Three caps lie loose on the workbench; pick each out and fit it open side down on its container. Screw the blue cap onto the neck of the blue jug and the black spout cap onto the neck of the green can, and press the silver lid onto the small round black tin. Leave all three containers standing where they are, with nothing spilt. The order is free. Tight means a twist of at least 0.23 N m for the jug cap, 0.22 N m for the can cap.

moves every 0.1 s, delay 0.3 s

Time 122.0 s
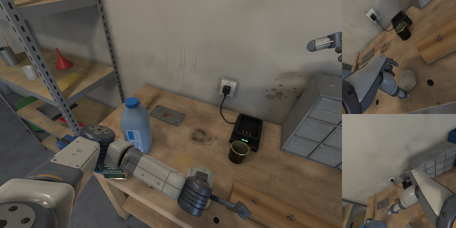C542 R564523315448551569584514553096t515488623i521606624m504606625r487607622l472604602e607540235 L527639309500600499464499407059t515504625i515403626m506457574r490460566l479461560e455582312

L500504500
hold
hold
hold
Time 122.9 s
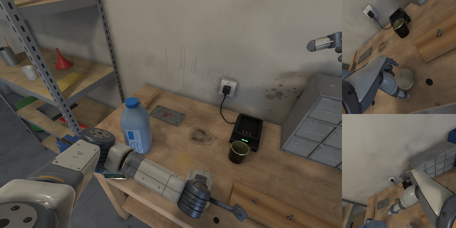C542 R564523315448551569584514553096t515488623i521606624m504606625r487607622l472604602e607540235 L527644309500600499464499407059t515504625i515403626m506457574r490460566l479461560e455585311

L500506500
hold
hold
hold
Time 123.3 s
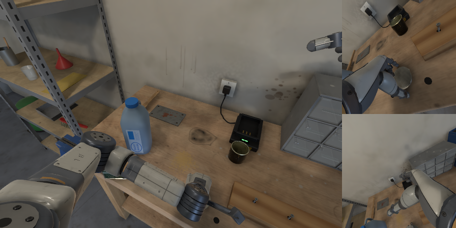C542 R564523315448551569584514553096t515488623i521606624m504606625r487607622l472604602e607540235 L527648309500600499464499407059t515504625i515403626m506457574r490460566l479461560e455586310

L499503500
L499504500
hold
L499504500
hold
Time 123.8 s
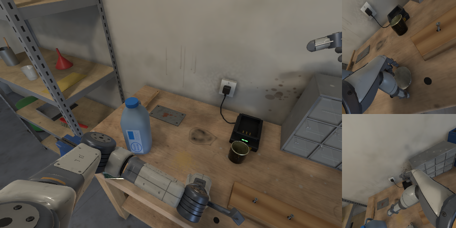C542 R564523315448551569584514553096t515488623i521606624m504606625r487607622l472604602e607540236 L527648309501600500464500407059t515504625i515403625m506457574r490460566l479461560e455586310

hold
L499503501t500496500i500504500
L499502502
Lt500496500i500505500
L499502500t500496500i500506500
Lt500496499i500506499e502497502
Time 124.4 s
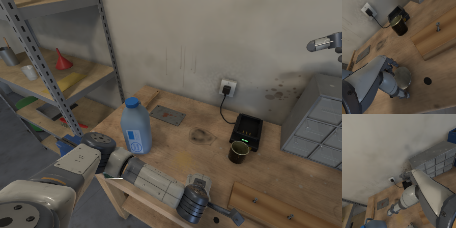C542 R564523315448551569584514553096t515488623i521606624m504606625r487607622l472604602e607540235 L527648309501600500463501407056t515501625i515404625m506457574r490460566l479461560e455586310

Lt500496497i500507497
Lt500495494i500509493
Lt500495493i500507493
Lt500496499i500503501
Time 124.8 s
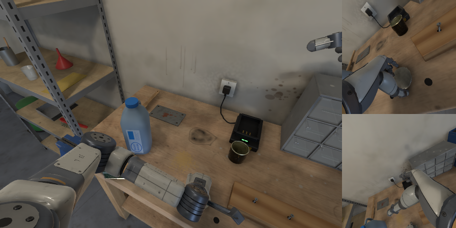C542 R564523315448551569584514553096t515488623i521606624m504606625r487607622l472604602e607540235 L527648309500600500463500407049t515496624i514408624m506457574r490460566l479461560e455585311

Lt500496505i501505505m500500498r500500497l500499498
Lt500497506m500500497l500500497
Lt500493499i501508496m500500497r500500497
Lt500492496m500500497r500500497l500500498
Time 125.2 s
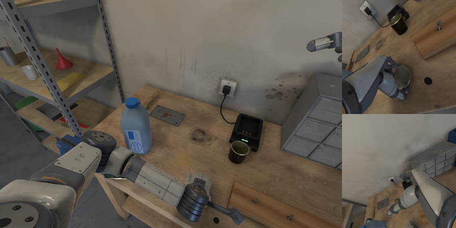C542 R564523315448551569584514553096t515488623i521606624m504606625r487607622l472604602e607540235 L527649309500600499464499407046t515495621i514411621m506456574r490460566l479461559e455585310

L500500500
L500498500t500493498m500500497r500499498l500499498
L499495501
L499493500
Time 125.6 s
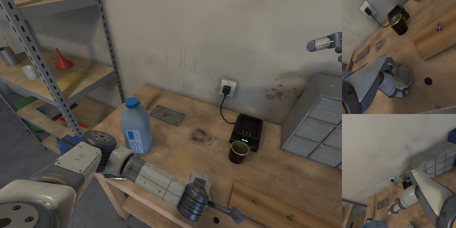C542 R564523315448551569584514553096t515488623i521606624m504606625r487607622l472604602e607540235 L527649309500600499464499407044t515493621i515412618m506456570r490460562l479461556e455585311

L503486503501501500500t500498499r500499499
L506481507502502501500
L511477514504503501500
L517474521505505501500
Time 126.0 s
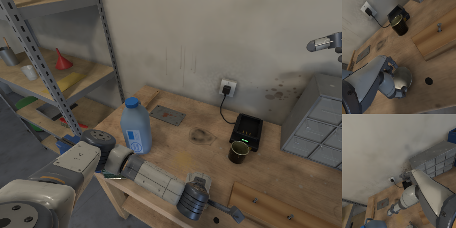C542 R564523315448551569584514553096t515488623i521606624m504606625r487607622l472604602e607540235 L527645310500600500463500407041t515492619i515415618m506456568r490459561l479460555e455584311

L520472528506508502500e512480511
L522469532507509503500e513477512
L521468534507509503500e511477510
L520466536506510503500e509477508
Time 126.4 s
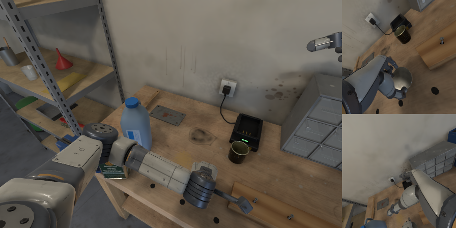C542 R564523315448551569584514553096t515488623i521606624m504606625r487607622l472604602e607540235 L532635317498600505457504410041t515492619i515416618m506456568r490458560l479460555e459578315

L518466538504511503500e506476507
R500501500 L516469538502512503500e505477506
L517474538500514503500e505479505
L519480538497517503500
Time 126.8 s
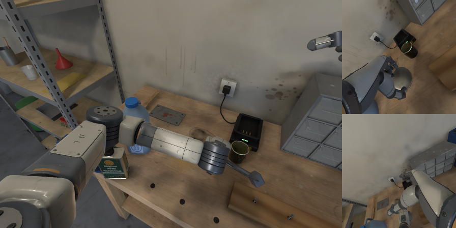C542 R564523315448551569584514553096t515488623i521606624m504606625r487607622l472604602e607540235 L542619335494599516442509419041t515492619i515416618m506456568r490458560l479460555e463567319

L523490535495520502500
L526501528494522501500
L530512517493523500500
L533519508493523498500
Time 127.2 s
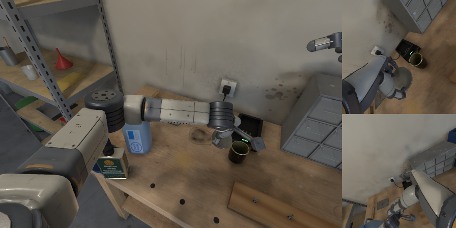C542 R564523315448551569584514553096t515488623i521606624m504606625r487607622l472604602e607540235 L551610351493599513424503436041t515492619i515416618m506456568r490458560l479460555e467560320

L532522501494520497500
L528521497495517497500
L521517495496513497500
L513511496498508498500
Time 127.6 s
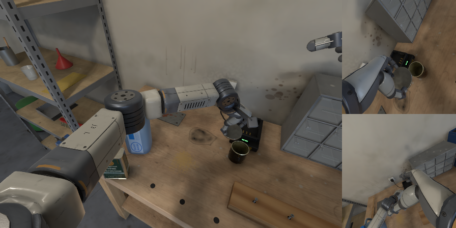C542 R564523315448551569584514553096t515488623i521606624m504606625r487607622l472604602e607539235 L563615355496600505408499461041t515492619i515416618m506456568r490458560l479460555e482563317

L506506498
hold
L500501500
hold
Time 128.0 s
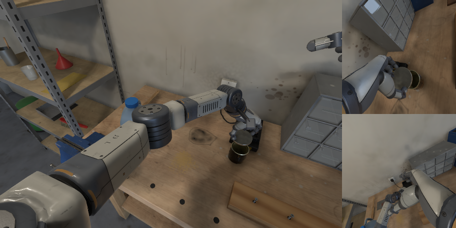C542 R564523315448551569584514553096t515488623i521606624m504606625r487607622l472604602e607539235 L571621353500600500403500477041t515492619i515416618m506456568r490458560l479460555e493566312

L500500500500501500500
hold
hold
L500502499500497501500
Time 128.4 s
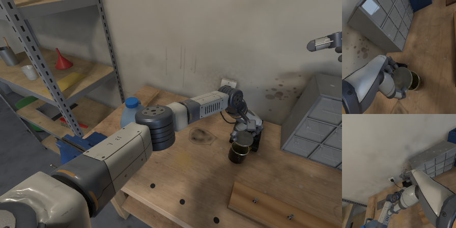C542 R564523315448551569584514553096t515488623i521606624m504606625r487607622l472604602e607540235 L571622353500600500403500477041t515492619i515416618m506456568r490458560l479460555e493566312

L500503499499493501500
L500505499498490502500
L499507498497488503500
L500506497497487503500
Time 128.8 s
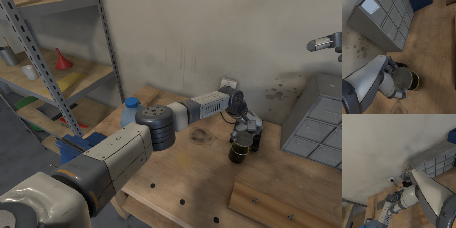C542 R564523315448551569584514553096t515488623i521606624m504606625r487607622l472604602e607540235 L571622353500600499404499473041t515492619i515416618m506456568r490458560l479460555e493566312

L500506498497486503500
L500507498497486503500
L500507498498487503500
L500505499498490503500
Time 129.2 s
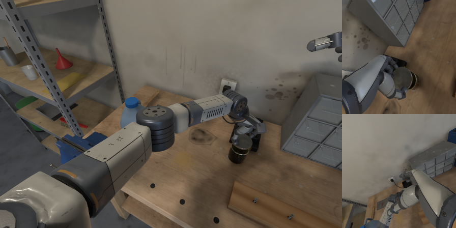C542 R564523315448551569584514553096t515488623i521606624m504606625r487607622l472604602e607540235 L571625352495600494413493452041t515492619i515416618m506456568r490458560l479460555e494566312

L500503499499493502500
L500502499500496501500
L500501500
hold
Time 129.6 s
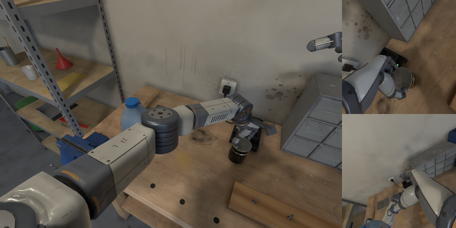C542 R564523315448551569584514553096t515488623i521606624m504606625r487607622l472604602e607540235 L571627351493599491420489441041t515492619i515416618m506456568r490458560l479460555e496566310

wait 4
L500501500
L500503500
L500505500
L500507500
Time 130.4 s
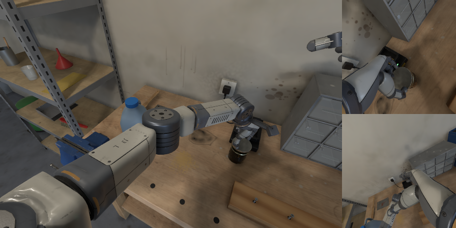C542 R564523315448551569584514553096t515488623i521606624m504606625r487607622l472604602e607540235 L571628351493599491421489440041t515492619i515416618m506456568r490458560l479460555e496566310

L500508499
L500508499
L501506500
L501504500
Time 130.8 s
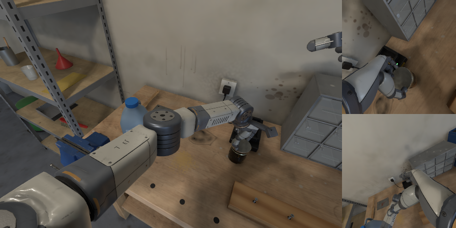C542 R564523315448551569584514553096t515488623i521606624m504606625r487607622l472604602e607540235 L571630351493599491421489440041t515492619i515416618m506456568r490458560l479460555e497568309

L500503500
hold
L500501500
hold
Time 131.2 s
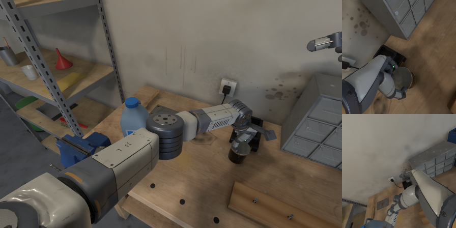C542 R564523315448551569584514553096t515488623i521606624m504606625r487607622l472604602e607540235 L571633351493599491421489440041t515492619i515416618m506456568r490458560l479460555e498569308

hold
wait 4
Lt500498500i500502500
Lt501500500i500501500
Lt500501503i500498504
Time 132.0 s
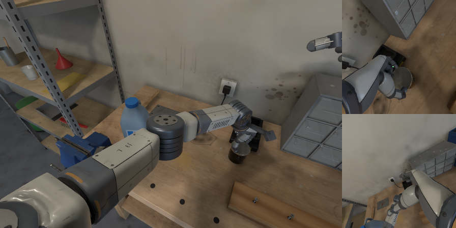C542 R564523315448551569584514553096t515488623i521606624m504606625r487607622l472604602e607540235 L571633351493599491421488440041t515492619i515416618m506456568r490458560l479460555e498569308

Lt496503505i500496507
Lt495508505i500490507m500500502r500500501l500500501
Lt498509503i500493504m500500504r500501503l500500502
Lt499508501i501494501m500500505r500502503l500500503
Lt505505500i500497500r500501503l500500502
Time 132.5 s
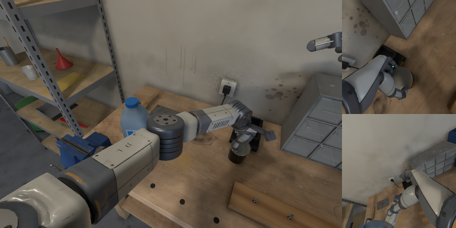C542 R564523315448551569584514553096t515488623i521606624m504606625r487607622l472604602e607540235 L571633351493599491421488440046t513495623i515411623m506456568r490458560l479460555e498569308

Lt504501500i500498500m500500502l500500502
Lt503500500m500500501r500500502
Lm500500501
Lr500500502l501501501
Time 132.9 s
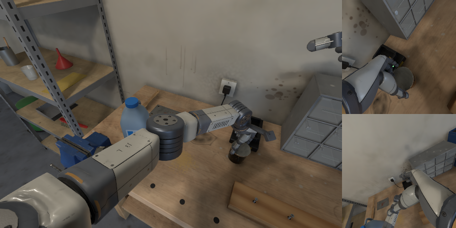C542 R564523315448551569584514553096t515488623i521606624m504606625r487607622l472604602e607540235 L571633351493599491421489440060t515504625i515403625m506457573r490460564l478460558e498569308

hold
L500499500
L500497500
L500493501500500499500
L500489500502499497500e486493510
L499487500506499494500
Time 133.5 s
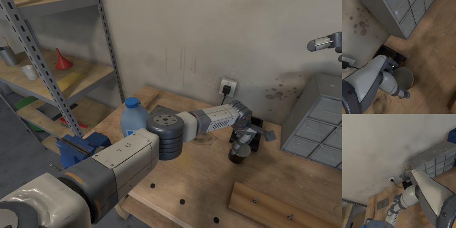C542 R564523315448551569584514553096t515488623i521606624m504606625r487607622l472604602e607540235 L571632351493599491421489440059t515504625i515403626m506457574r491460566l479461559e498569308

L497487498509498491500
L496488497511498487500
L496490496513498484500
L497492495515497483500
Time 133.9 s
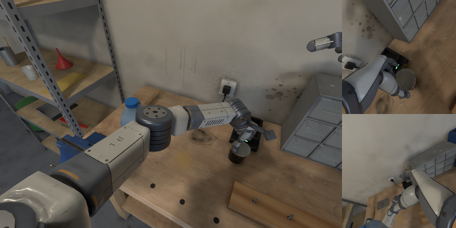C542 R564523315448551569584514553096t515488623i521606624m504606625r487607622l472604602e607540235 L571626351504600502422504438059t515504625i515403626m506457574r491460566l479461559e488566314

L498491495516497482500
L498491496515497482500
L498493498513497485500
L498495499510498488500
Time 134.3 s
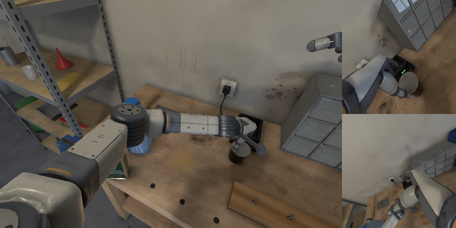C542 R564523315448551569584514553096t515488623i521606624m504606625r487607622l472604602e607540235 L570623351526594522428534439059t515504625i515403626m506457574r491460566l479461559e473572316

L499496499507499492500
L499498500505499496500
hold
hold
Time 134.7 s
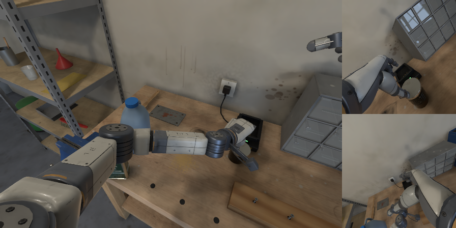C542 R564523315448551569584514553096t515488623i521606624m504606625r487607622l472604602e607540235 L570619350542583537438555444059t515504625i515403626m506457574r490460566l479461559e467583312

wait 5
Lt505497501i501497499m500500501
Lt531480500i502485495m500501515r499501505l500500502
Lt554452488i506473488m498471545r498493532l500501513
Lt551428468i509465480m497419544r494453553l492479540
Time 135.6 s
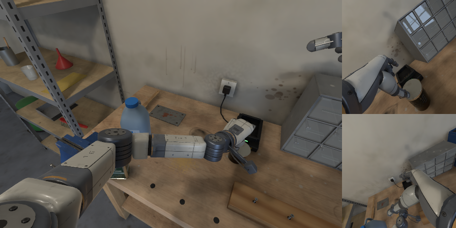C542 R564523315448551569584514553096t515488623i521606624m504606625r487607622l472604602e607540235 L570619351542582539439557445059t516504625i515402625m506457574r491460566l479461559e467584312

Lt518418454i509470478m499398514r493408533l482438538
Lt488436460m501424486r493409501l481423514
Li503492492r499445482l485440488
Lt486489494i500501501m500493494l495475486
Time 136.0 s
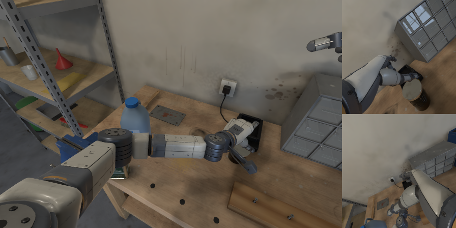C542 R564523315448551569584514553096t515488623i521606624m504606625r487607622l472604602e607540235 L570619351542582539439557445044t575447606i522370610m503405627r486437614l477454590e467584312

Lt496506506i494523519m499521513r501505504l498495495
Lt495521512i490555529m499569515r502545517l503521512
Lt485535512i492580522m501596481r505587497l511557510
Lt472543502i497569507m503576454r507585459l518574479
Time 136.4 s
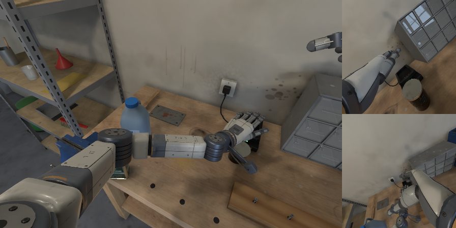C542 R564523315448551569584514553096t515488623i521606624m504606625r487607622l472604602e607540235 L570619351542582539439557445026t558398575i526360601m504353608r483361604l458382590e467584312

Lt472537494i501538498m502534455r505550451l515555461
Lt480525493i501511498l510521465
Lt490510497i500504499m500501493r500501491
Lt495502497i500504499r500500494l501501494
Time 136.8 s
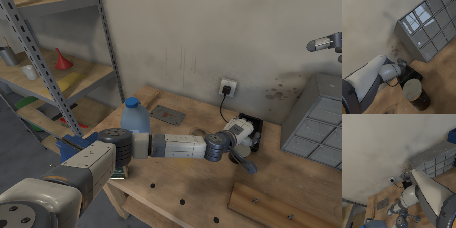C542 R564523315448551569584514553096t515488623i521606624m504606625r487607622l472604602e607540235 L570619351542582539439557445000t537438587i516443627m505454587r489457588l471454588e467584312

L500502497t498502498i500504499r500499495l500500496
L499505491i500503499
L498510484l500499498e497507496
L496514478t499500500e495510494
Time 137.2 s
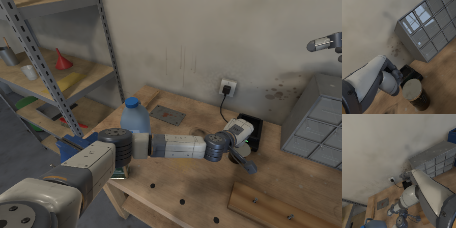C542 R564523315448551569584514553096t515488623i521606624m504606625r487607622l472604602e607540235 L570619351542582539439557445000t522454581i517450625m506457575r490460568l478462562e467584312

L495516475e494513491
L495516475e495514490
L497516480e497512491
L498517488e500509493
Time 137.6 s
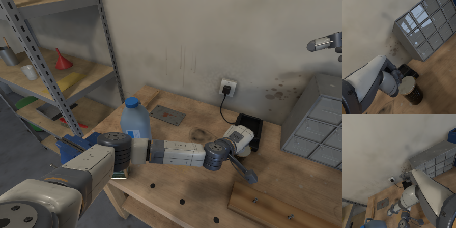C542 R564523315448551569584514553096t515488623i521606624m504606625r487607622l472604602e607539235 L569624343542582539439557445000t521456580i517452624m506457575r490460566l478461560e465588309

L499516495
L500513500
L501509502
L501504505
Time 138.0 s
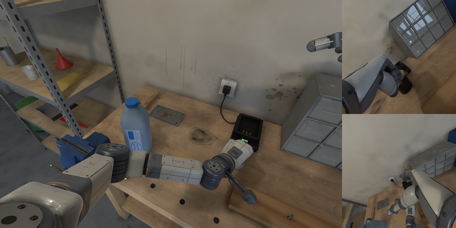C542 R564523315448551569584514553096t515488623i521606624m504606625r487607622l472604602e607540235 L567632336542582539439557445000t521456580i517452624m506457575r490460566l478461559e465593306

L501501506
L501500507
L500500506
L500499504
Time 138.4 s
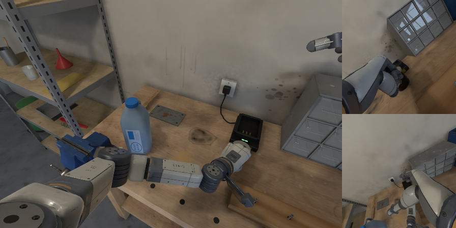C542 R564523315448551569584514553096t515488623i521606624m504606625r487607622l472604602e607540235 L568635337542582539439557445000t521456580i517452624m506457575r490460566l478461559e465594305

L500497501
L499495496
L500489497
L501481503
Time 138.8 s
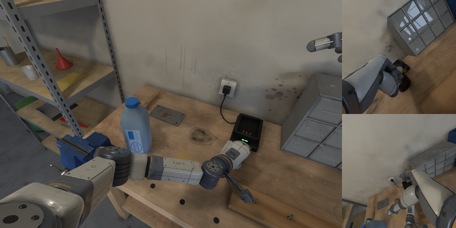C542 R564523315448551569584514553096t515488623i521606624m504606625r487607622l472604602e607540235 L568634339542582539439557445000t521456580i517452624m506457575r490460566l478461559e466593305

L503475513
L505475524
L505479528e505481513
L504485523e505484510
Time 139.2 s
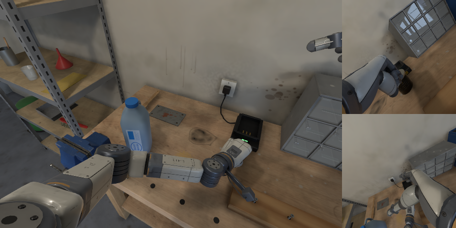C542 R564523315448551569584514553096t515488623i521606624m504606625r487607622l472604602e607540235 L568627341542582539439557445000t521456580i517452624m506457575r490460566l478461559e465590308

L503490515
hold
hold
L500500500
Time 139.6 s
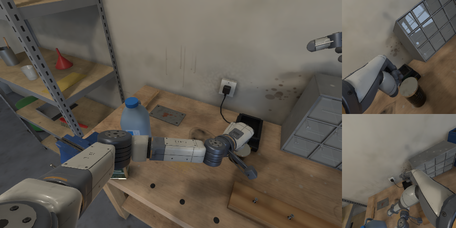C542 R564523315448551569584514553096t515488623i521606624m504606625r487607622l472604602e607540235 L570620350542582539439557445000t521456580i517452624m506457575r490460566l478461559e467583312

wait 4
L500505493
L500511485
L499517477
L499520473
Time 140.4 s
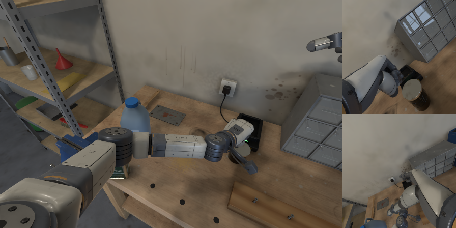C542 R564523315448551569584514553096t515488623i521606624m504606625r487607622l472604602e607540235 L570619350542582539439557445000t521456580i517452624m506457575r490460566l478461559e467584312

L500521477
L500520484e501511491
L500517493e501507494
L500514498e502505496
